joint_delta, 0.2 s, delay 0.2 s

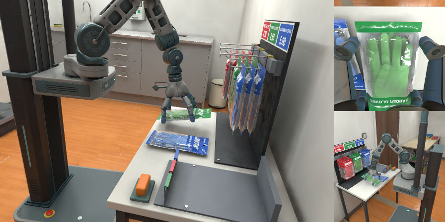R joints 50 -81 37 122 7 12 -11, 504 27 62, 21 -2 -98, 75 64 15, 160, tips 0 -91 157, 90 0 157, 0 90 157, -91 0 156. Torso joints 576. Base. Camera 525 -979 489, -8 92 -38, 99 11 7

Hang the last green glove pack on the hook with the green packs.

R516379426603641360594486t500506502i489499503m500490503r511499503 B500500500
